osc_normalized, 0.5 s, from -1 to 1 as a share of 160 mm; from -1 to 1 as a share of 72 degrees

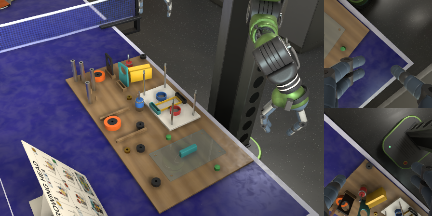R 204 -259 220, 0 0 -100, -76 65 0, 107, tips 0 -63 146, 12 62 147, -12 62 147. L 284 541 221, 0 0 -100, -59 81 0, 42, tips 0 30 146, 12 -29 147, -12 -29 147. Base. Camera 948 938 901, -42 -62 -66, -84 54 2

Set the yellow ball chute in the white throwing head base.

[0.004, 0.004, -0.067, 0.000, 0.000, 0.000, -0.71, 0.000, 0.000, 0.000, 0.000, 0.000, 0.000, 0.000, 0.000, 0.000, 0.002, -0.002, -0.069, 0.000, 0.000, 0.000, 0.33, 0.000, 0.000, 0.000, 0.000, 0.000, 0.000, 0.000, 0.000, 0.000, 0.000, 0.000, 0.000]
